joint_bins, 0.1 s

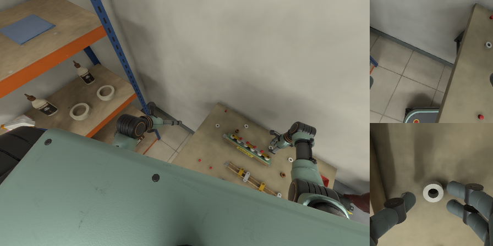R joints 21 19 55 18 -77 9, 501 -410 891, 0 0 -100, 94 -34 0, 34, tips 0 -26 146, 12 25 147, -12 25 147. L joints -28 4 138 12 -72 96, 393 204 1095, 60 -17 -78, -2 -98 20, 126, tips 0 75 145, 12 -74 147, -12 -74 147. Torso joints 945. Base. Camera 113 17 1687, 44 13 -89, 29 -96 0

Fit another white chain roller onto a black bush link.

130 127 122 127 131 128 69 128 128 128 128 128 128 128 128 128 128 128 128 128 128 128 255 128 128 128 128 128 128 128 128 128 128 128 128 128
